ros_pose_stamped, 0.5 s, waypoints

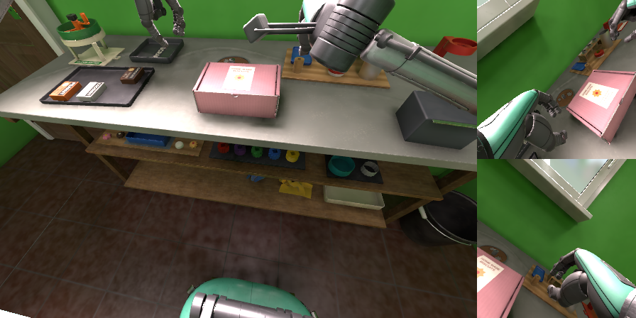R 623 -42 188, 61 0 -79, 79 1 61, 18, tips 16 30 124, 23 63 126, 6 64 125, -10 40 66, -21 39 60. L 625 257 193, 18 -8 -98, -89 40 -20, 34, tips 15 -22 124, 24 -71 125, 7 -71 125, -10 -40 66, -21 -39 60. Base. Head 10 41. Camera 176 15 362, 58 13 -80, 17 -98 -4
right_pose: {position: {x: 0.6235, y: -0.0417, z: 0.1885}, orientation: {x: 0.664, y: 0.673, z: 0.230, w: 0.230}}
right_gripper: {position: 0.0178}
right_thumb: {thumb_x: 0.0155, thumb_y: 0.0304, thumb_z: 0.1240}
right_index: {index_x: 0.0232, index_y: 0.0629, index_z: 0.1258}
right_middle: {middle_x: 0.0059, middle_y: 0.0636, middle_z: 0.1251}
right_ring: {ring_x: -0.0095, ring_y: 0.0400, ring_z: 0.0661}
right_little: {little_x: -0.0215, little_y: 0.0392, little_z: 0.0598}
left_pose: {position: {x: 0.6252, y: 0.2569, z: 0.1926}, orientation: {x: -0.539, y: 0.836, z: -0.085, w: 0.055}}
left_gripper: {position: 0.0338}
left_thumb: {thumb_x: 0.0154, thumb_y: -0.0223, thumb_z: 0.1244}
left_index: {index_x: 0.0238, index_y: -0.0711, index_z: 0.1253}
left_middle: {middle_x: 0.0067, middle_y: -0.0711, middle_z: 0.1251}
left_ring: {ring_x: -0.0100, ring_y: -0.0401, ring_z: 0.0660}
left_little: {little_x: -0.0209, little_y: -0.0389, little_z: 0.0595}
base: {forward: 0.0000, left: 0.0000, turn_left: 0.000}
head: {pan: 0.174, tilt: 0.714}

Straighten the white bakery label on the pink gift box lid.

finished: true
